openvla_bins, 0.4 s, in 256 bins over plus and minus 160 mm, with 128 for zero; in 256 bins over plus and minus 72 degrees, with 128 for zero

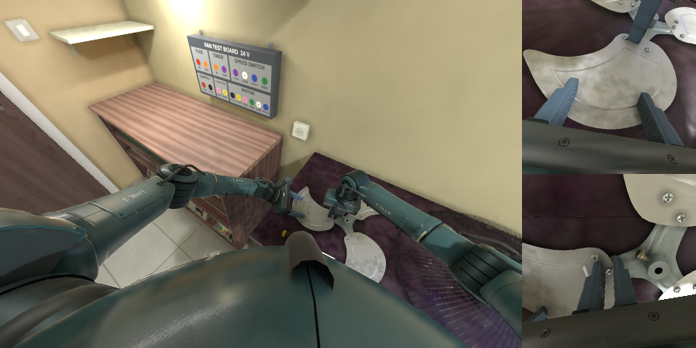R 282 161 691, -1 66 75, 92 30 -25, 11. L 161 134 719, 83 40 38, -6 75 -66, 72. Base. Head 11 49. Camera 1394, 0 -66 -75

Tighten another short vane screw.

126 134 123 128 128 128 27 128 128 128 128 128 128 168 128 128 128 128 128
